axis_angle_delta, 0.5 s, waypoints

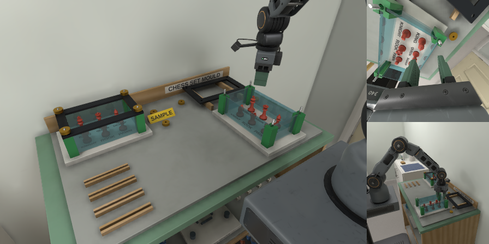R 498 -178 149, 0 0 -100, 63 -78 0, 43. Base. Camera 11 418 495, 70 -41 -58, -52 -85 -1

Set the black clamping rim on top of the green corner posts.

position: 11.0 0.5 -1.3; rotation: 0.00 -0.01 1.00 40.7
base: 0.0 0.0 0.0
